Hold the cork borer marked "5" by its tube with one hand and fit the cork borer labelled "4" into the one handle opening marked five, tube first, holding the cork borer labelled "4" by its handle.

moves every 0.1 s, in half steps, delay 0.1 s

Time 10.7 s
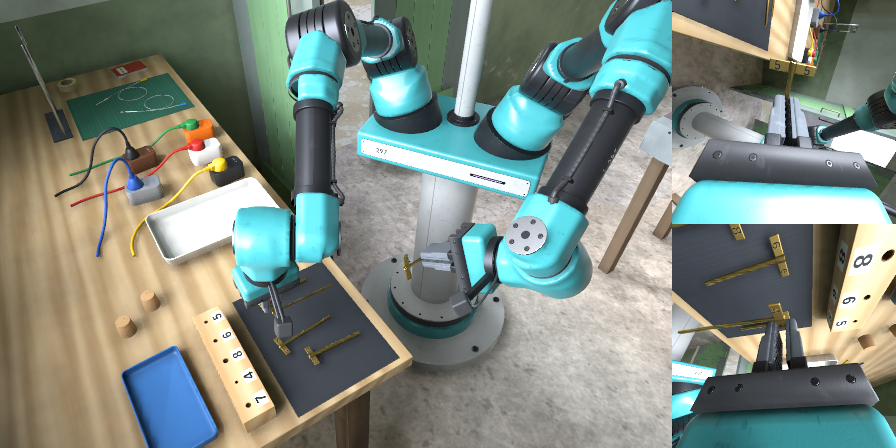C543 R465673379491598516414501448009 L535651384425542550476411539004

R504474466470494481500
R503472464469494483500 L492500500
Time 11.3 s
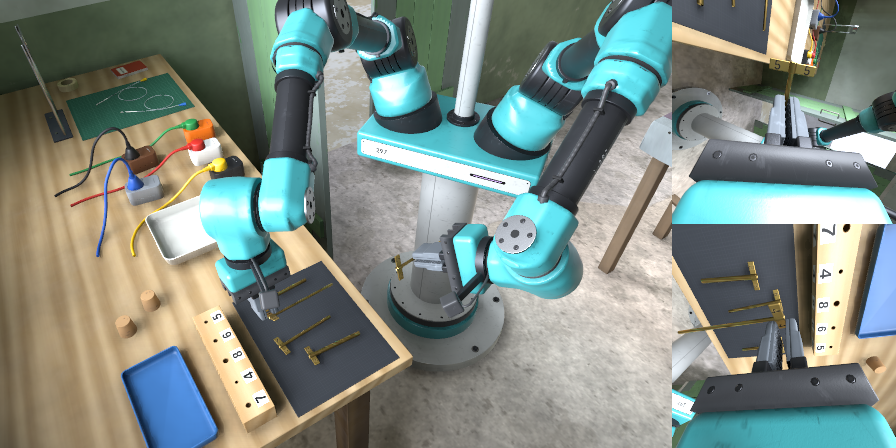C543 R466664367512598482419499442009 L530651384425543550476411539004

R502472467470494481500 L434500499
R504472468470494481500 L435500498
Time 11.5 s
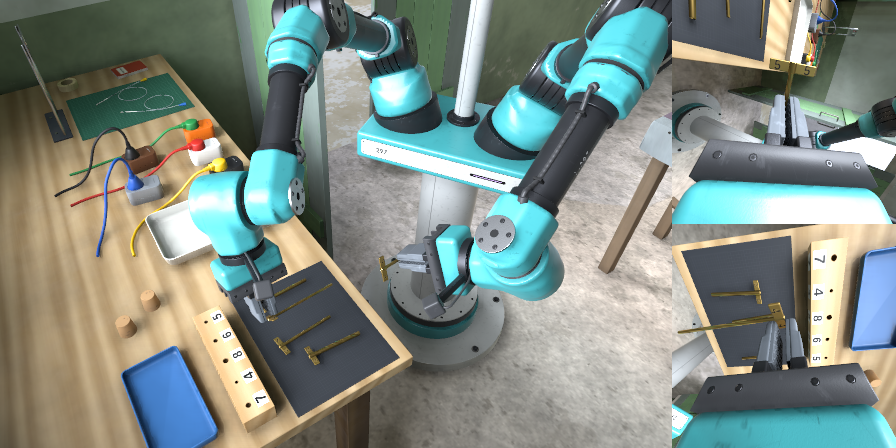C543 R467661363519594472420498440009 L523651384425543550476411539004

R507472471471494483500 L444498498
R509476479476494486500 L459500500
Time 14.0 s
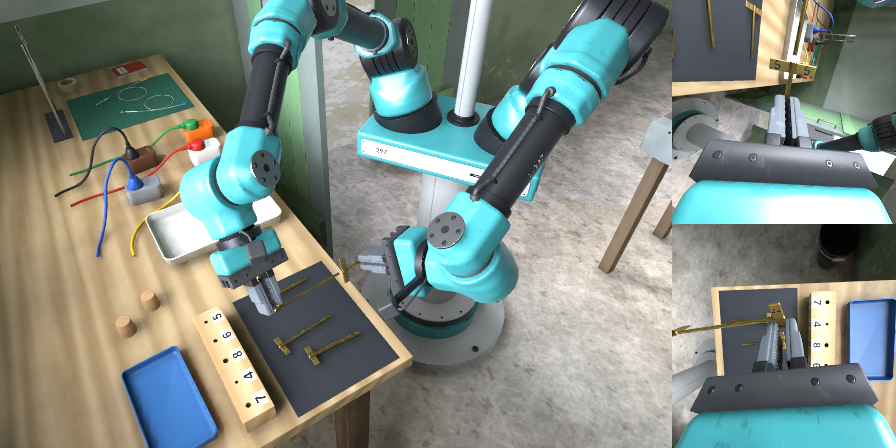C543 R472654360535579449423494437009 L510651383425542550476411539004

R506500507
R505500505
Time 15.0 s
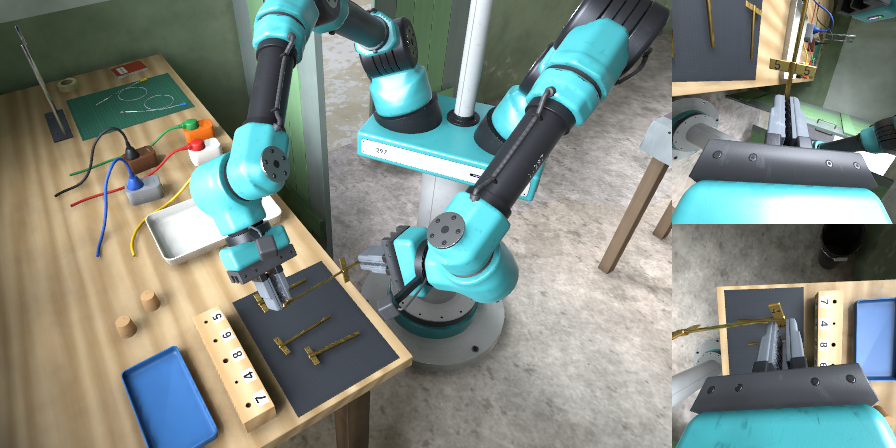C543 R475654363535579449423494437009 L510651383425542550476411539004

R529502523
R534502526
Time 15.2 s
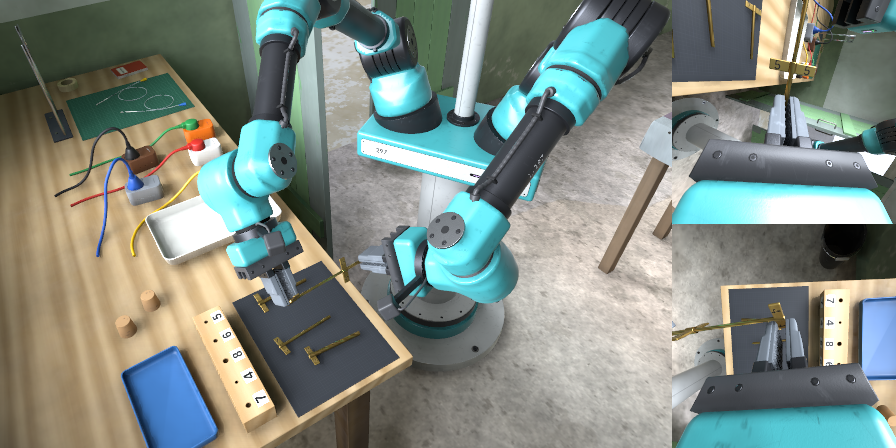C543 R477654365535579449423494437009 L510651383425542550476411539004

R536502528
R535502530
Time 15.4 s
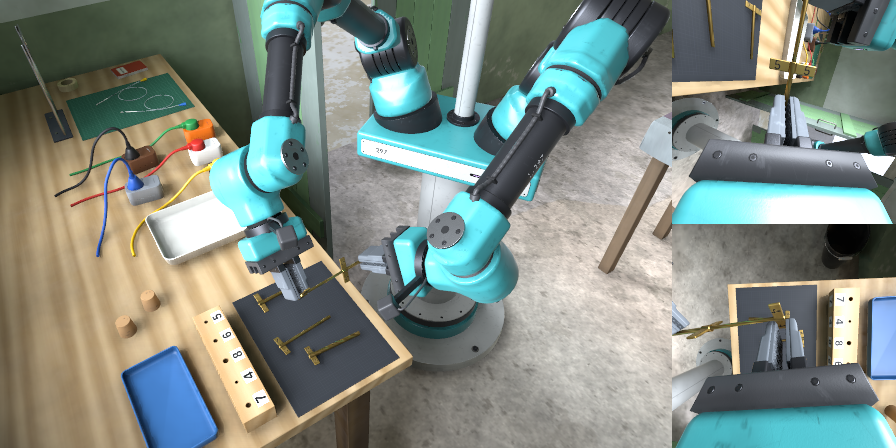C543 R481654367535579449423494437009 L510651383425542550476411539004

R537504532
R537504530
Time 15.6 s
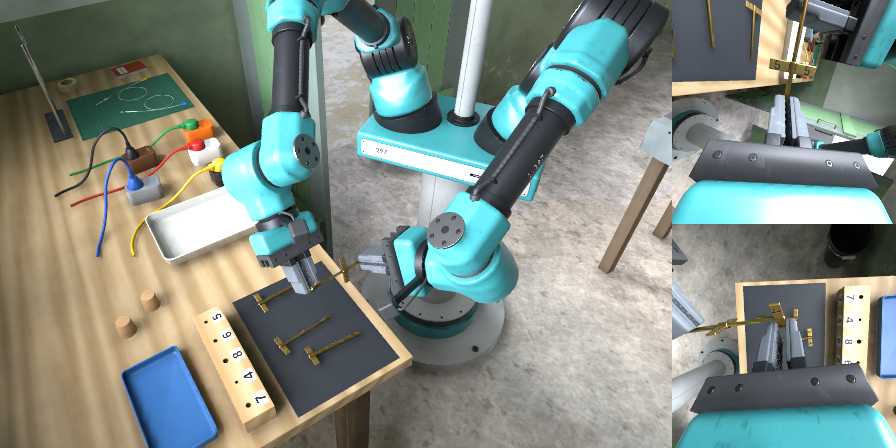C543 R485655371535578449423494437009 L510651383425542550476411539004

R534504526502498499500
R529502523
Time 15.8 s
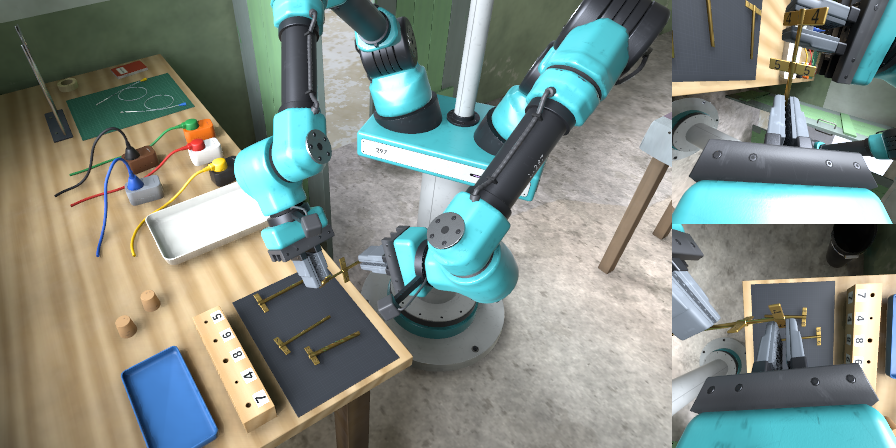C543 R489655374536579449423494437009 L510651383424542550476411539004

R523502519
R518502514
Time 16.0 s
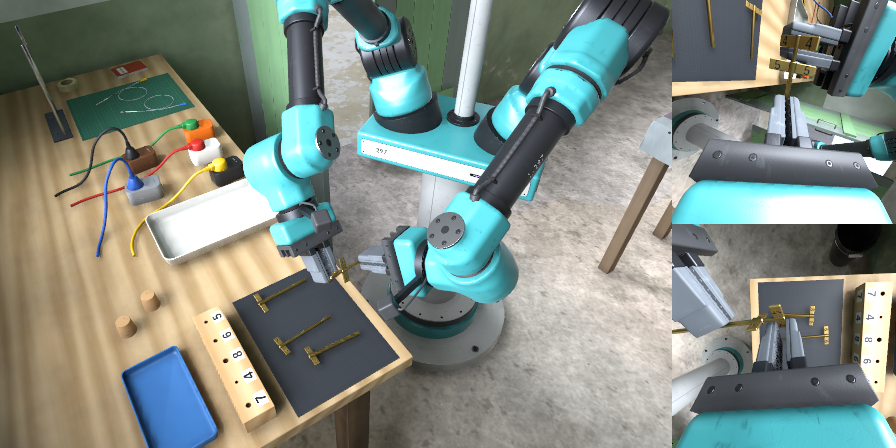C543 R492655377536579450423495436009 L510651383425543550476411539004

R511500510
R505500505
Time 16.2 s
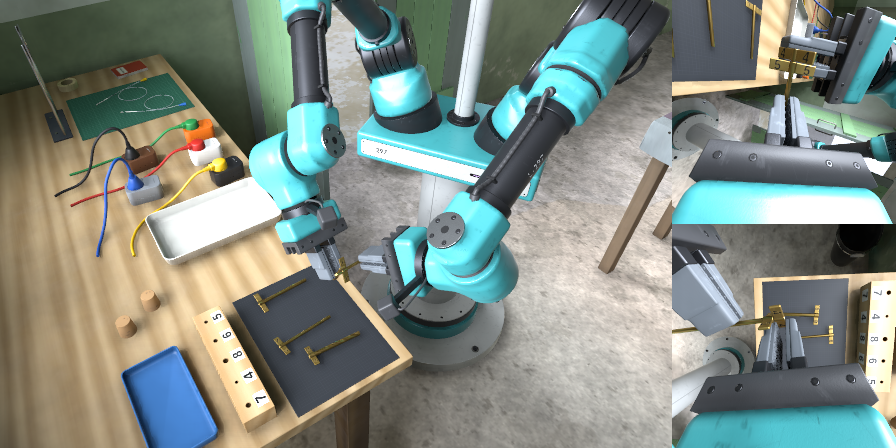C543 R494656378536579450423495437009 L510651383425543550475411539004

R505500503
hold
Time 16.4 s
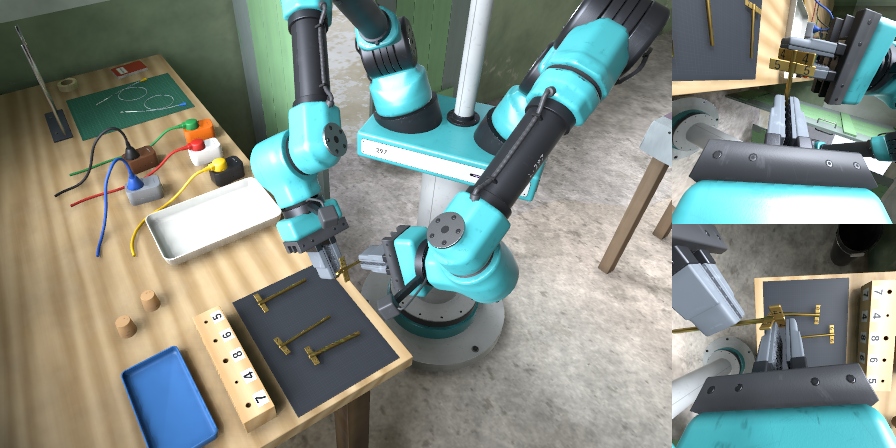C543 R494655378536579450423495437009 L510651384425542550476411539004

L498500499
hold
R502502501500500500511
R502502499
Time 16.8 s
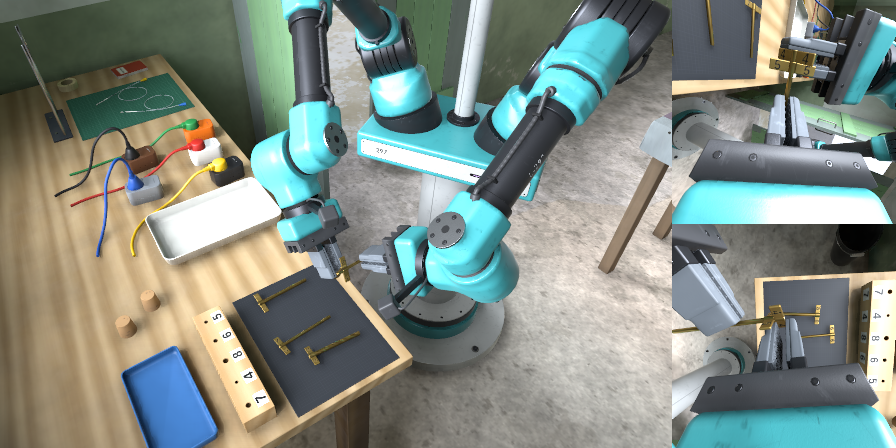C543 R494655378536579450423495437009 L510651384425542550476411539004

R499500498500498500500
hold
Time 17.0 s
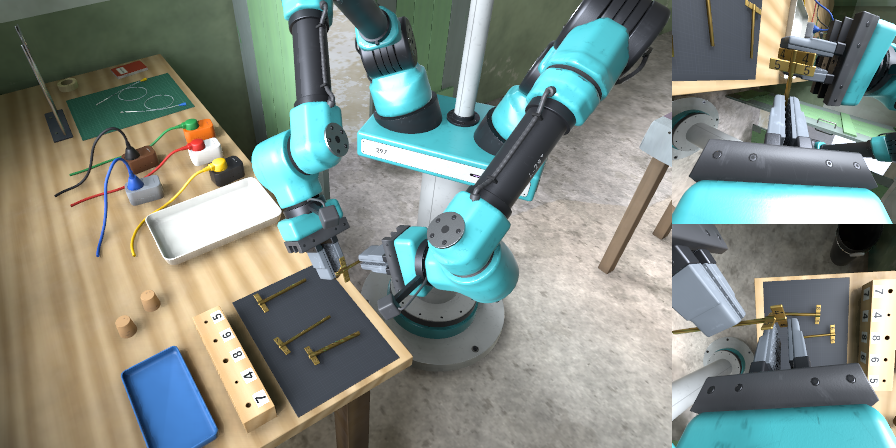C543 R495656378535579450422495437017 L510651383425543550476411539004

hold
hold
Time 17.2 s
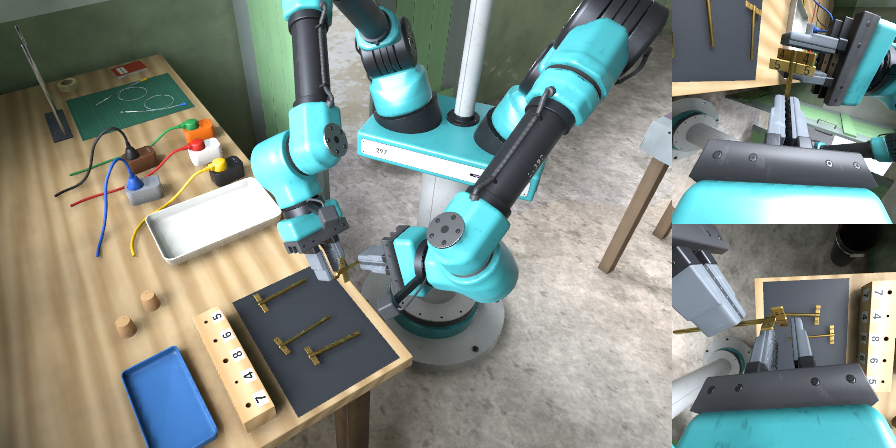C543 R494655378536579450423495437020 L510651383425543550476411539004

hold
hold
R495500505
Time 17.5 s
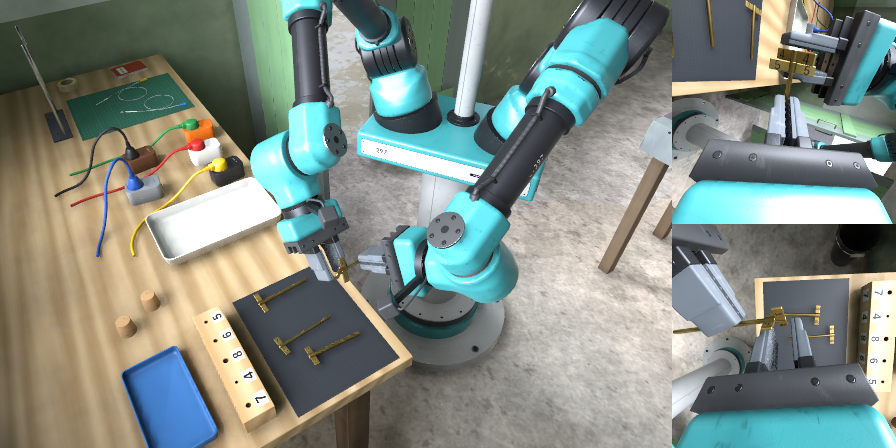C543 R494655378536579450423495437020 L510651383425542550476411539004

R490500511
R484498519
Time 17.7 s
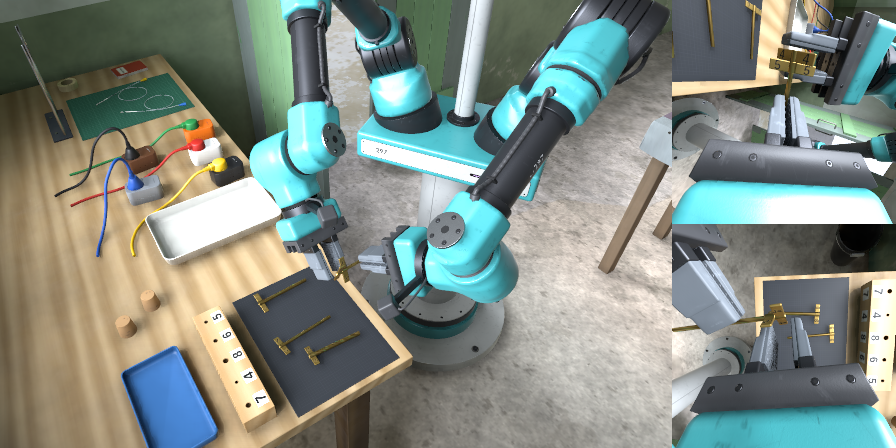C543 R494656379536579450423495437020 L510651383425542550476411539004

R476496527
R461486533 L498506494495500497500
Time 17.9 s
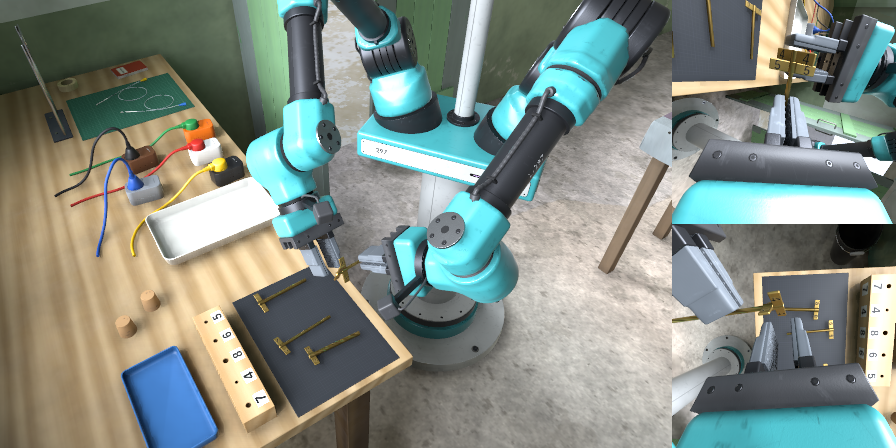C543 R492655381536579450423494437020 L510651383425542550476411539004

R449478536 L495512489490500492500
R445474535 L494520483484502486500
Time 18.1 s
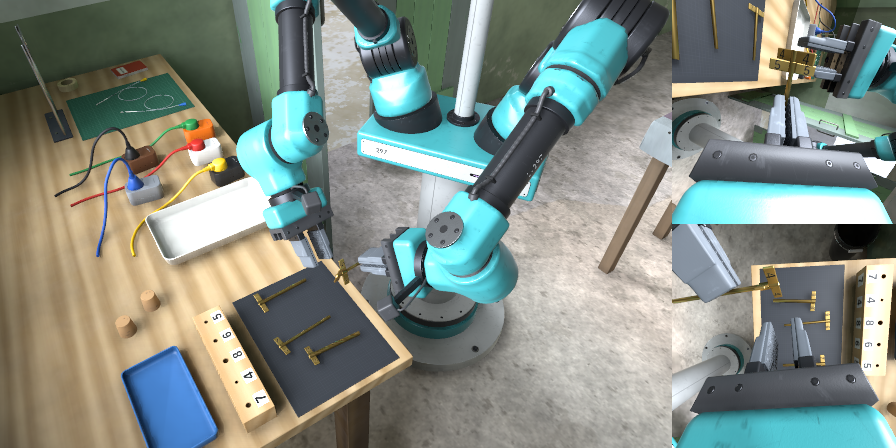C543 R487653385536579450423494437020 L510652382425545549474413541004

R446474531 L493528475477502481500
R456478522 L490534470472502480500
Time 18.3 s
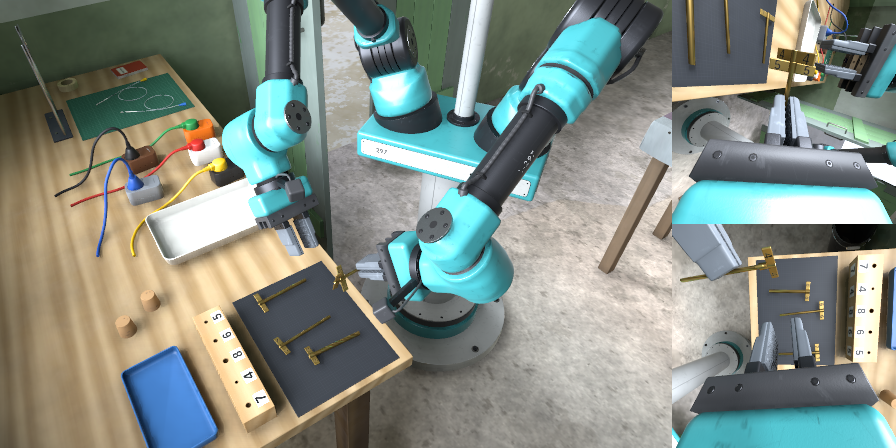C543 R481650389536579450423494437020 L509654380429553546469417547004

R471484514 L489534468470502479500
R487492507 L489534468469502477500
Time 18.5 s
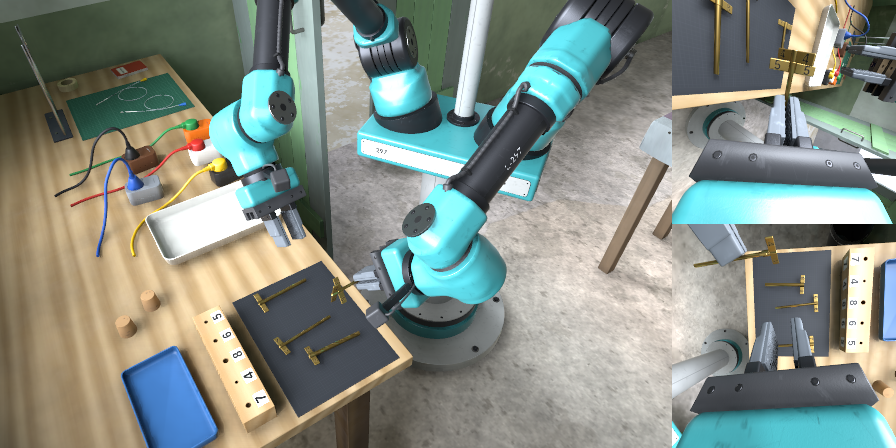C543 R476648391536579450423495437020 L508658377433563541464425556004

R497496503 L492532469471502477500
L491532467472502478500
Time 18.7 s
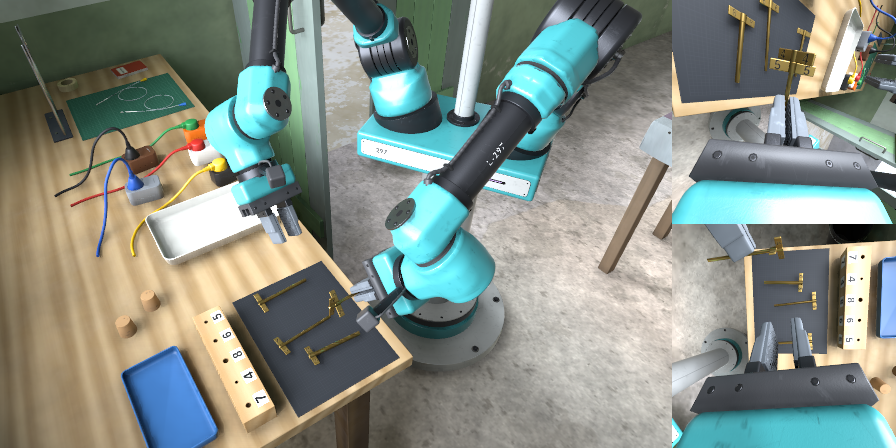C543 R475648392536579450423495437020 L507662373440572534458435564004

L491532467470502479500
L491532467469502477500
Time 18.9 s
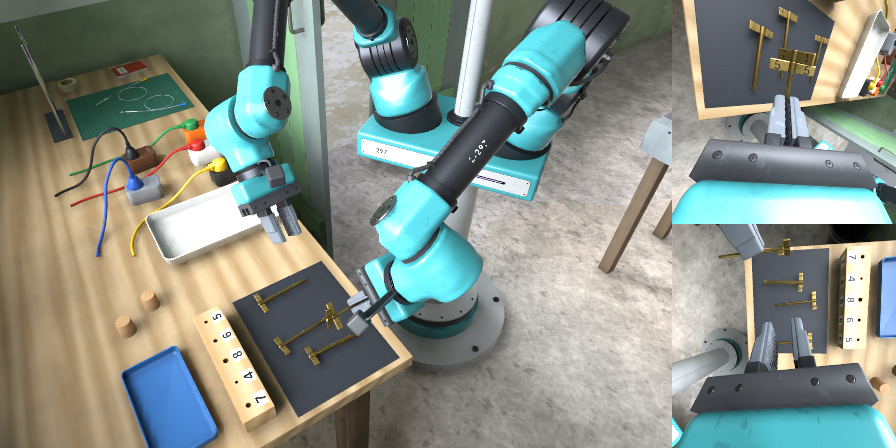C543 R475647392536579450423495437020 L506665369446580526454446571004

L491532467469502477500
L491532467471502477500
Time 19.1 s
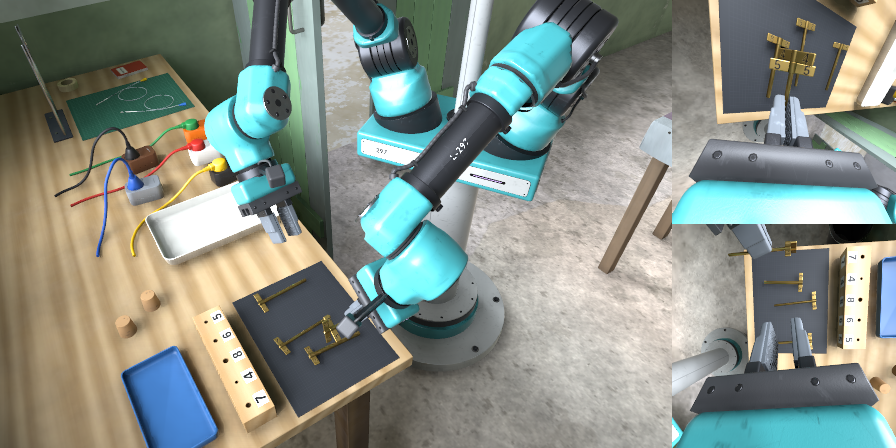C543 R475647392536579450423495437020 L505669366454587517451459577004

L489532468471504477500
L491532465470502479500
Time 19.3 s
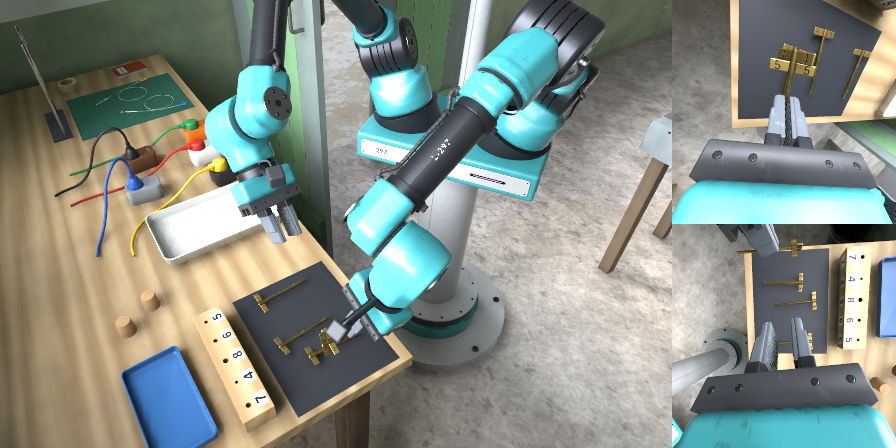C543 R475647392536579450423495437020 L504672362462592508449472581004

L491532467470502481500
L491534473475502482500
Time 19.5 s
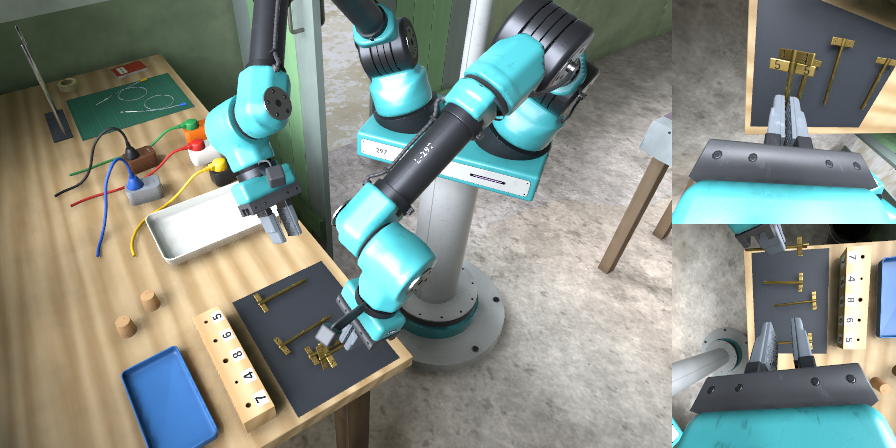C543 R475647392536579450423495437020 L503676358469595498448485584004

L495538481480502487500
L497542490488500493500
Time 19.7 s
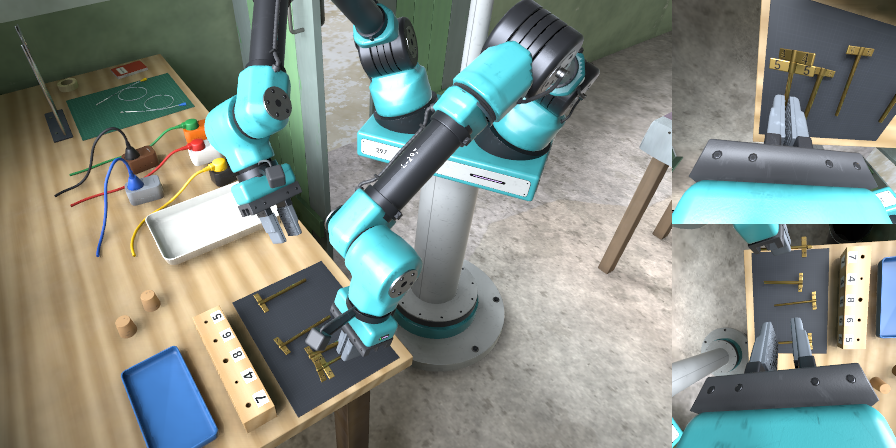C543 R475647392536579450423495437020 L502678356474596492448493585004

L499540498495500497500
L499532502
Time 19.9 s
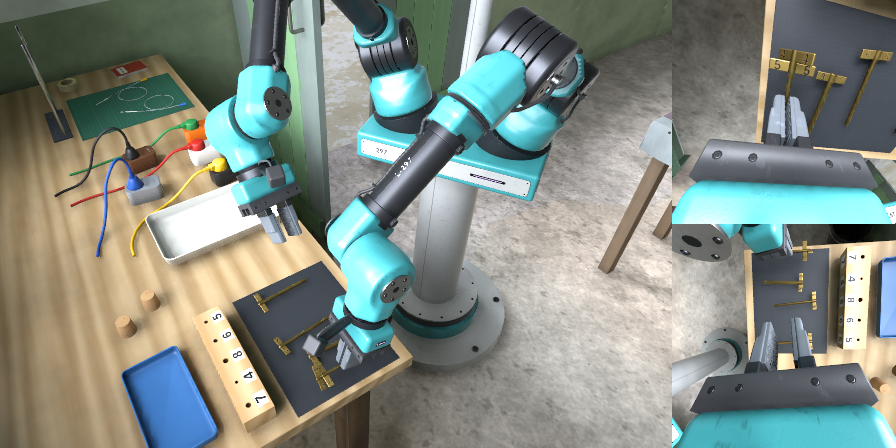C543 R475647392536579450423495437020 L502684355477596487448500585004

L497522505
L496516507
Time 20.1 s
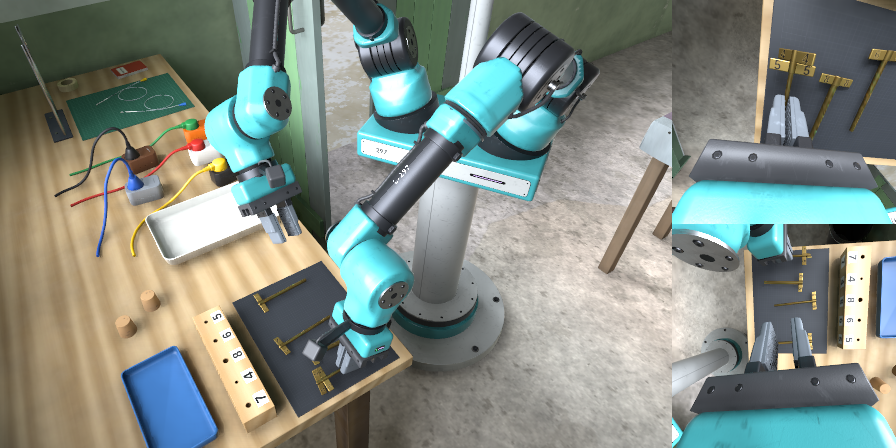C543 R475647392536579450423495437020 L502687355477597487448500586004

L498514507
L499510504
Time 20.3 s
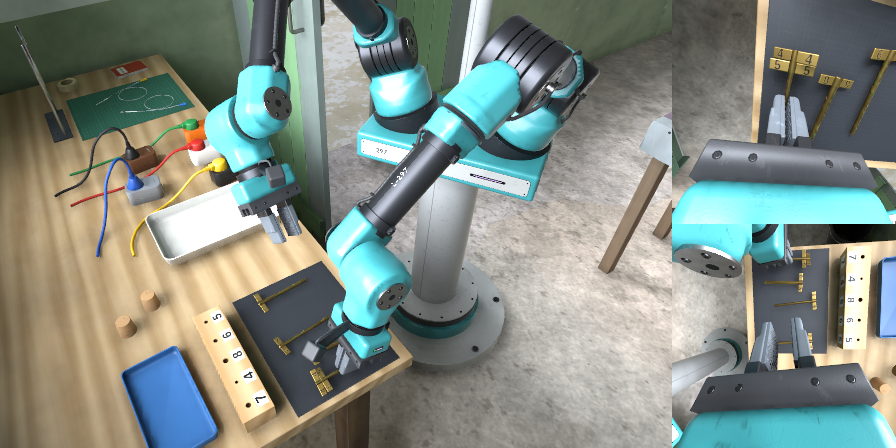C543 R475647392536579450423495437020 L501689356477596487448500585004

L501508502
L500504500
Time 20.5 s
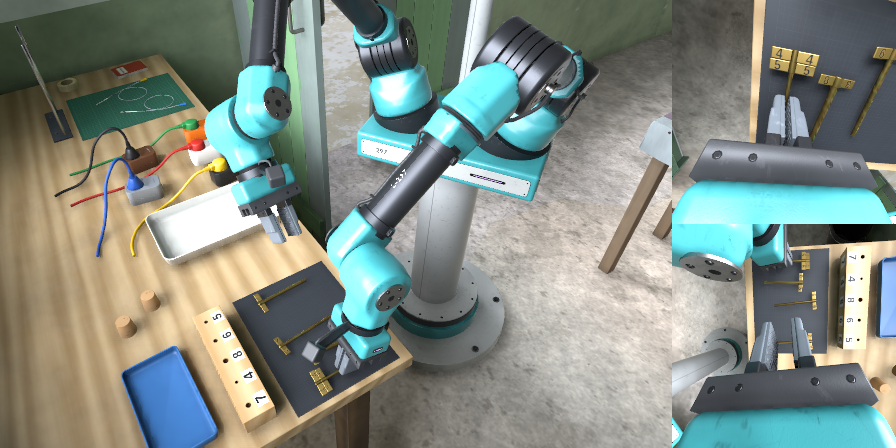C543 R475647392536579450423495437020 L501690356477596487448500586004

hold
hold
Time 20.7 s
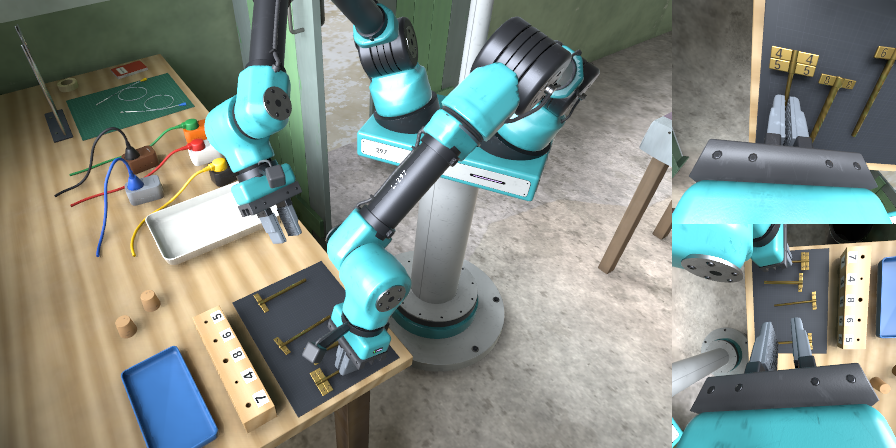C543 R475647392536579450423495437020 L501690356477597487448500585004

hold
hold
L500500500500500500518
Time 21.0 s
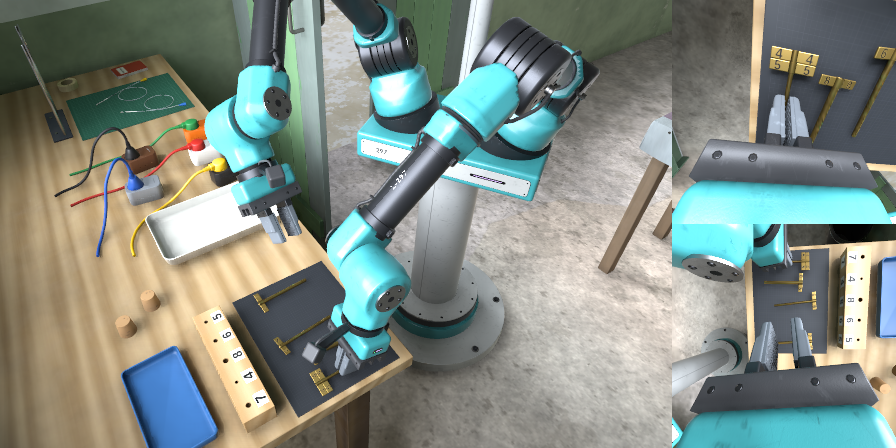C543 R475647392536579450423495437020 L501690356477597487448500585004

hold
hold
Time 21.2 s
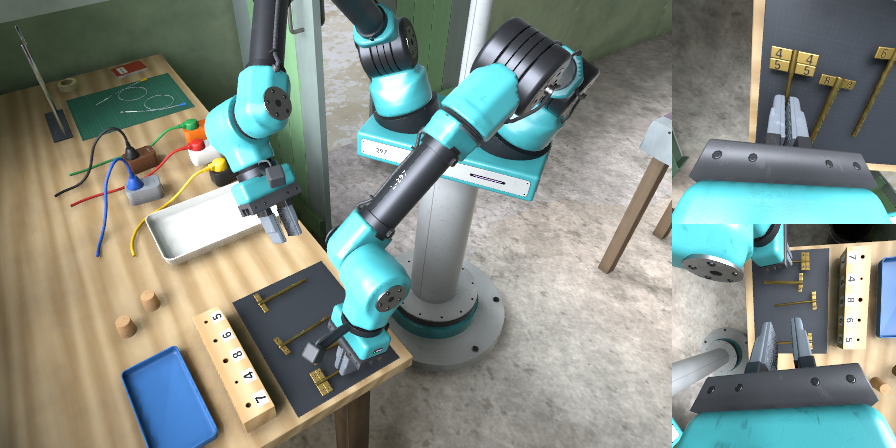C543 R475647392536579450423495437020 L501690356477597487448500585007

hold
L500498500500500500508
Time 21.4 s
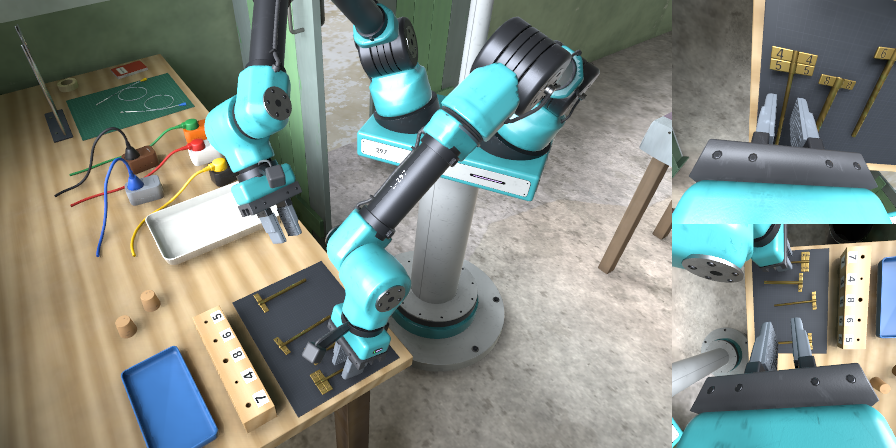C543 R475647392536579450423495437020 L501690356477597487448500585022

L500494500
L500486500500500500520
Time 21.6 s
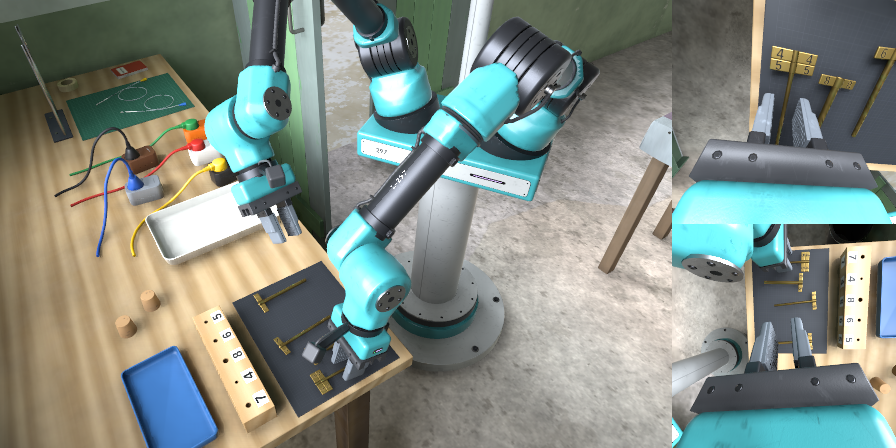C543 R475647392536579450423495437020 L501690356477597487448500585026

L505472505
L515460509
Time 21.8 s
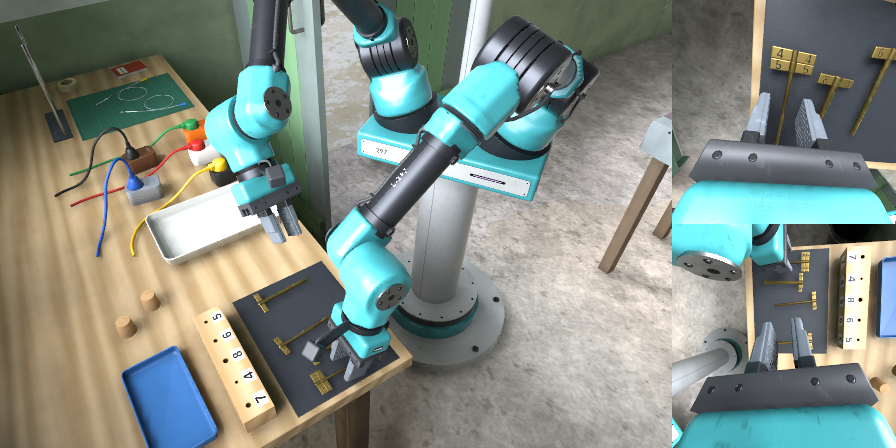C543 R475647392536579450423495437020 L501689356477597487448500585038

L529450515
L541446524
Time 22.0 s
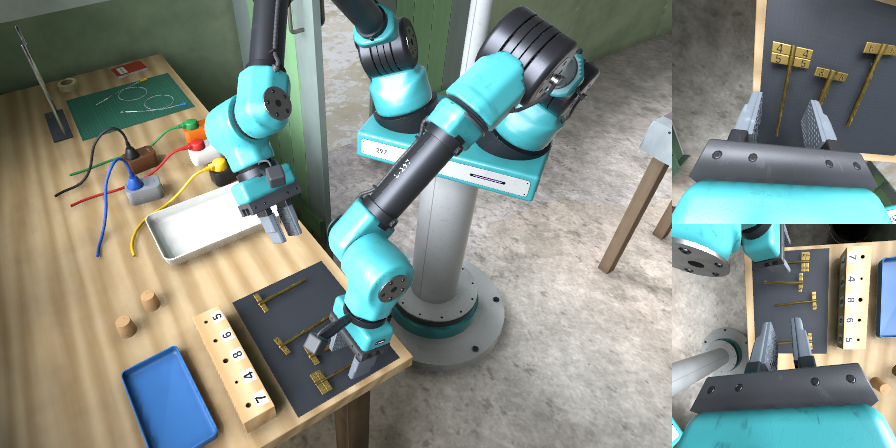C543 R475647392536579450423495437020 L503684357477596487448500585050

L544446528
L544450526
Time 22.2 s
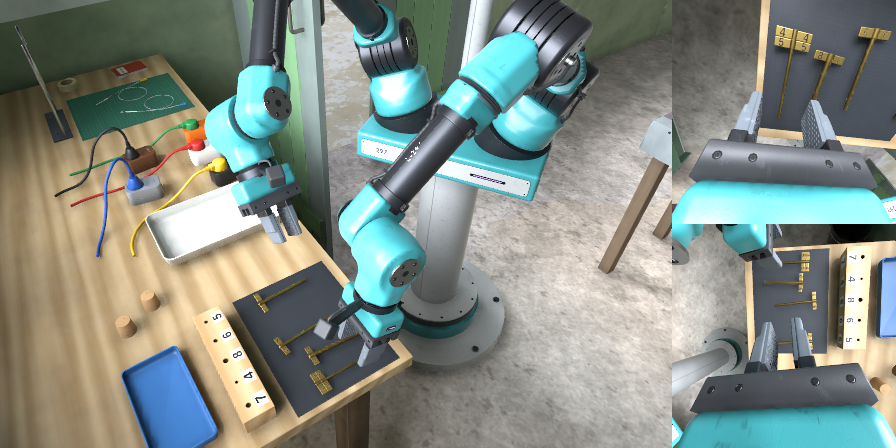C543 R475647392536579450423495437020 L506680359477596487448500585050

L534462520
L522476513
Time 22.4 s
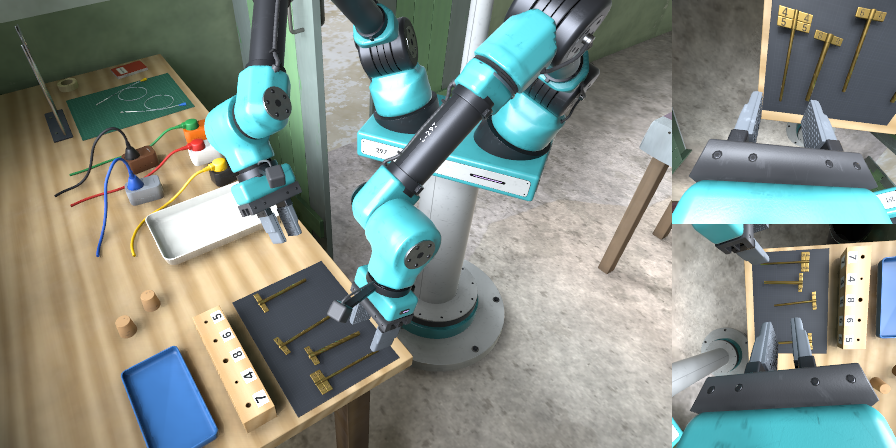C543 R475647392536579450423495437020 L512673363477596486448500585050

L510490508
hold
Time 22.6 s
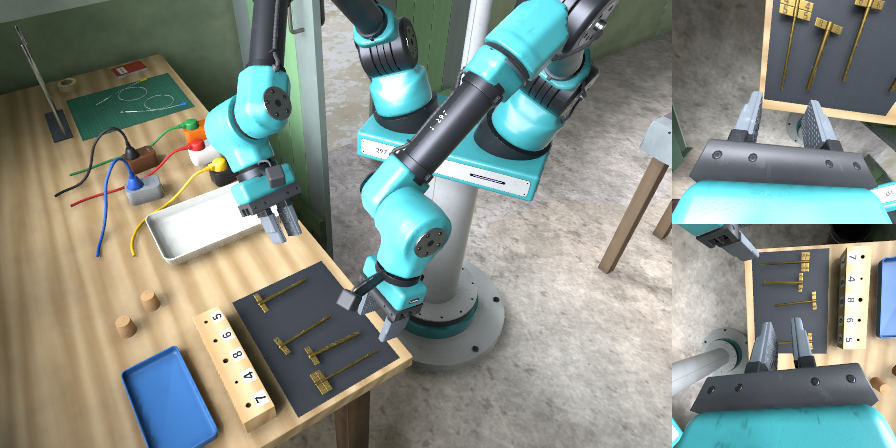C543 R475647392536579450423495437020 L515670364477596486448500585050

hold
hold
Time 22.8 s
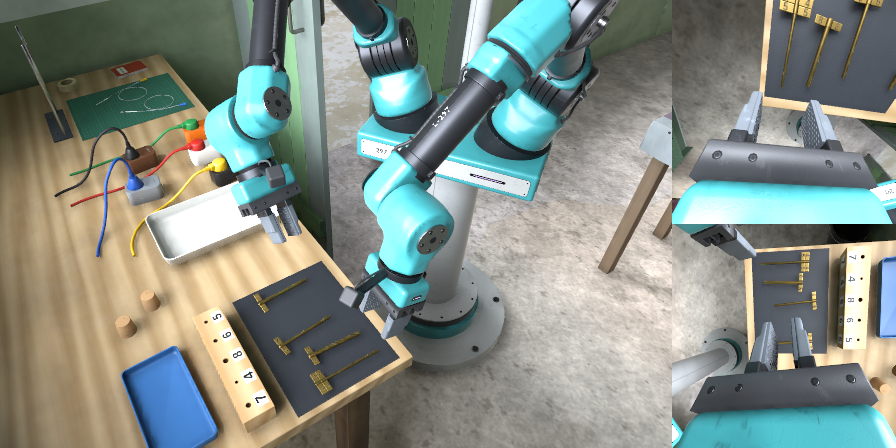C543 R475647392536579450423495437020 L515669365477596487448500585050

hold
hold
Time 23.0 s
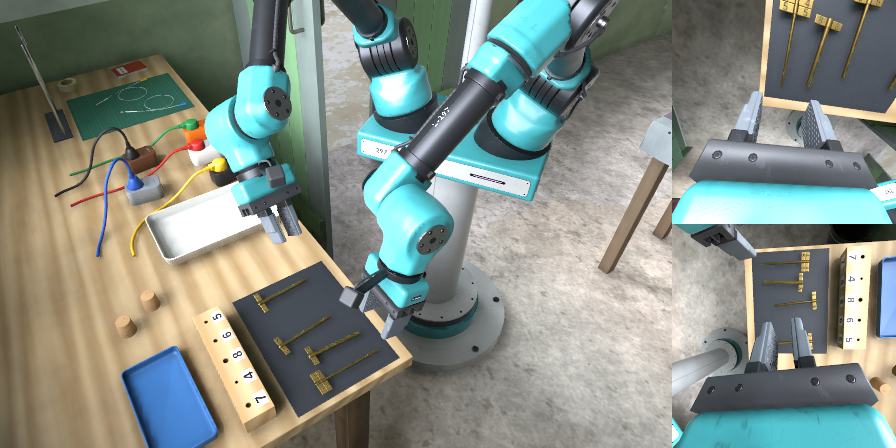C543 R475647392536579450423495437020 L515669365477597487448500585050

hold
hold
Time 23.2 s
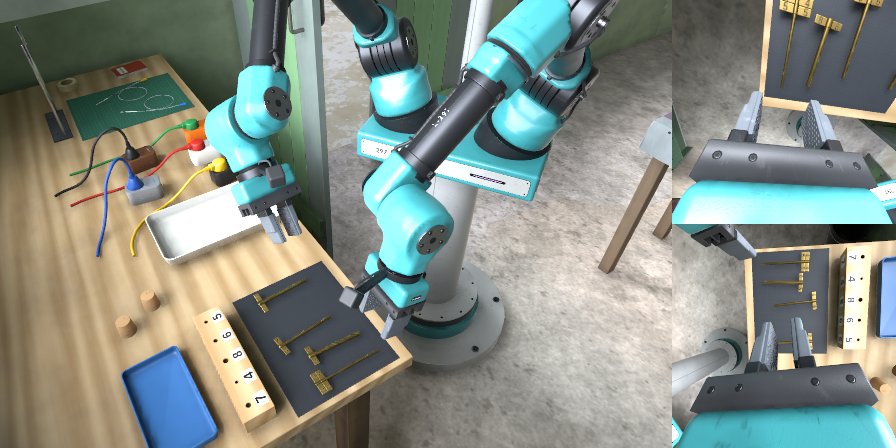C543 R475647392536579450423495437020 L515669365477597487448500585050

hold
hold
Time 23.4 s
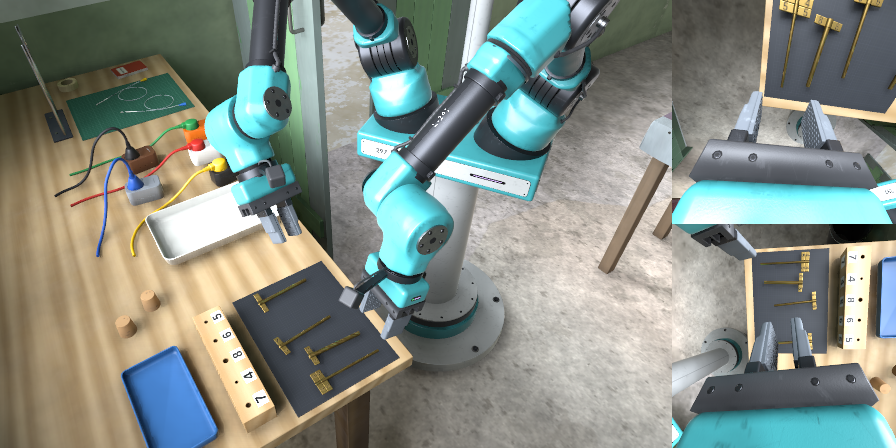C543 R475647392536579450423495437020 L515669365477597487448500585050

done
